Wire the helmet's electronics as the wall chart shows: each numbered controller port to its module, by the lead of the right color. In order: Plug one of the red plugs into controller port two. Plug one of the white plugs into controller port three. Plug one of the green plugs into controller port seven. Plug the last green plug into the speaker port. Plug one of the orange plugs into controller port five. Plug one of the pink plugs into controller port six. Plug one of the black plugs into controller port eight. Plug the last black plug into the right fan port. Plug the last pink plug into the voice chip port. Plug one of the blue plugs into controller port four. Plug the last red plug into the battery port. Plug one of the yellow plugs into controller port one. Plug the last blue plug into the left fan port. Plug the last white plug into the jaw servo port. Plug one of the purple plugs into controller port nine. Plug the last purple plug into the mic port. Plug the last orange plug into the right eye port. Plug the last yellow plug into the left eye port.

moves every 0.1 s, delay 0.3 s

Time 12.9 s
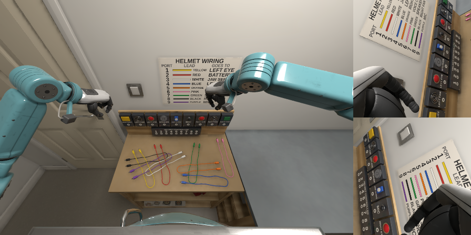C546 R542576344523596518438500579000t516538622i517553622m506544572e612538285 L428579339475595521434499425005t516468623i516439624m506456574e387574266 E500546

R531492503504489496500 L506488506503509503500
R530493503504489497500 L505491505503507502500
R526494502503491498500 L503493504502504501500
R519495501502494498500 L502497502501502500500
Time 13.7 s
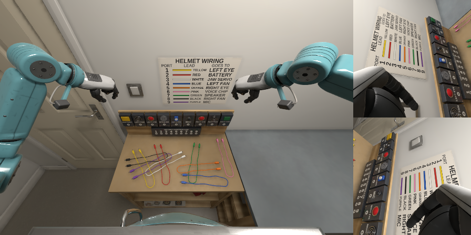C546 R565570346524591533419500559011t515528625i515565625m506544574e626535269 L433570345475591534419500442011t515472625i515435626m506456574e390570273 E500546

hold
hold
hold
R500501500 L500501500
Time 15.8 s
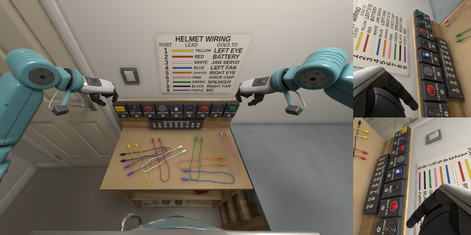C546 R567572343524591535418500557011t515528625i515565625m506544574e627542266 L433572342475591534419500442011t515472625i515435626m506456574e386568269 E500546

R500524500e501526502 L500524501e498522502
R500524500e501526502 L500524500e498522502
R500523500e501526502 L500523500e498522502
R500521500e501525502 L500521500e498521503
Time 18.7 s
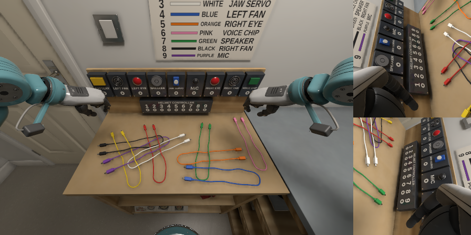C546 R568569326524591535418500557011t515528625i515565625m506544574e630547255 L433569325475591535419500442011t515472625i515435626m506456574e379563257 E500546

L533532518505507503500
L538536520505508503500
L540537520505509503500
L540538521506509502500
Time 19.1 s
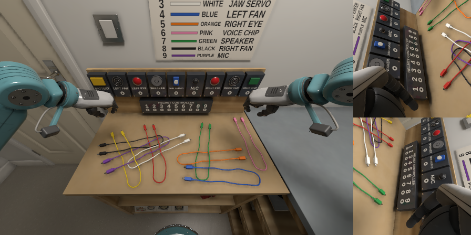C546 R567569326524591535418500557011t515528625i515565625m506544574e630547255 L441577329475589538415500447011t515472625i515435626m506456574e385570262 E500546

L539537521506508502500
L536535519505508502500
L533531517505507502500
L524523512504505501500
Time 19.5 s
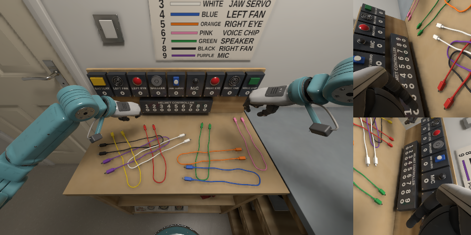C546 R567569326524591535418500557011t515528625i515565625m506544574e630547255 L458592339477585548410500457011t515472625i515435626m506456575e397579267 E500546

L515514508503504500500
L507507504
hold
hold
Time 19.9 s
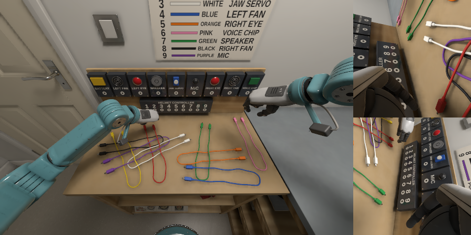C546 R567569326524591535418500557011t515528625i515565625m506544574e630547255 L470604345479581554406499465011t515472625i515435626m506456575e404584269 E500546

hold
L499511500497498499500
L500521500495497498500
L500522499496498499500
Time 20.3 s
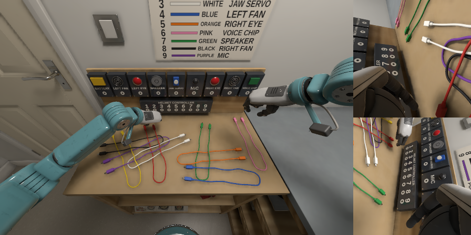C546 R567569326524591535418500557011t515528625i515565625m506544574e630547255 L471605346480581555406500466011t515472625i515435626m506456574e405584269 E500546

L500517499
L500512500
L500509500
L500505500
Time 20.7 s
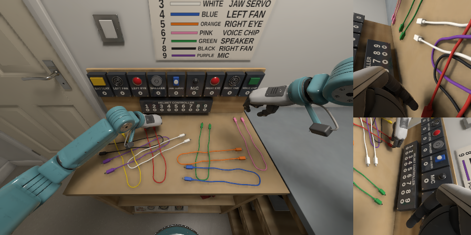C546 R567569326524591535418500557011t515528625i515565625m506544574e630547255 L471613345480584550407500464011t515472625i515435626m506456575e406587268 E500546

hold
hold
Lt500495500i500504500
Lt500493500i500506500
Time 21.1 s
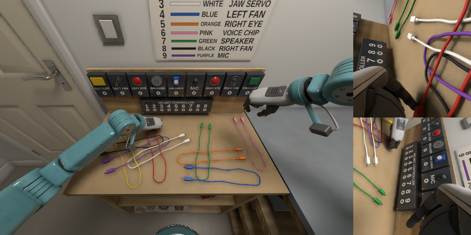C546 R567569326524591535418500557011t515528625i515565625m506544574e630547255 L471615346480584551407500464011t515472625i515435626m506456574e406587267 E500546

Lt500493500i500506500
Lt500494500i501507500
Lt500494500i501507500
Lt500493497i501508497m500500499
Lt502483493i503517492m500500497
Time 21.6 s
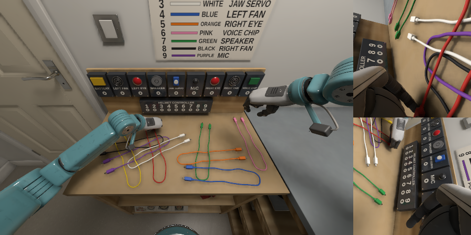C546 R567569326524591535418500557011t515528625i515565625m506544574e630547255 L471615346480584551407500464002t515465625i515440626m506456574e406587267 E500546

Lt503475489i505525488
Lt502482493i503517493m500500497
Lt502487496i502512496m500500497
Lm500500497
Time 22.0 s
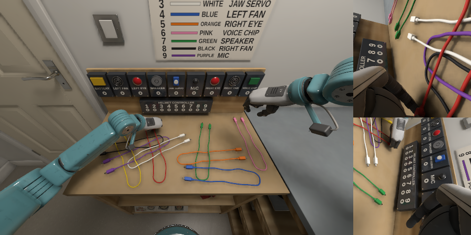C546 R567569326524591535418500557011t515528625i515565625m506544574e630547255 L471615346480584550407500464000t515464624i516443625m506456572e406587267 E500546

Lm500500497
Lm500500497
Lm499505500
Lm499505500
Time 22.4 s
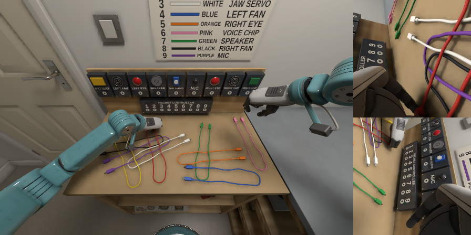C546 R567569326524591535418500557011t515528625i515565625m506544574e630547255 L471615346480584550407500464000t515464624i516442626m506456568e406587267 E500546

Lm499504501
Lm500503502
Lm500503503
Lm500503503
hold
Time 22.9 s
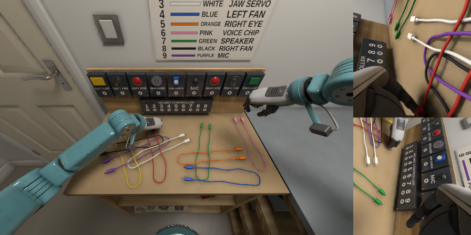C546 R567569326524591535418500557011t515528625i515565625m506544574e630547255 L471615346480584550407500464000t515464625i516442626m506463571e406587267 E500546

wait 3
L500490500
L500478500500501500500
L500466499502507500500
L499462498505515501500
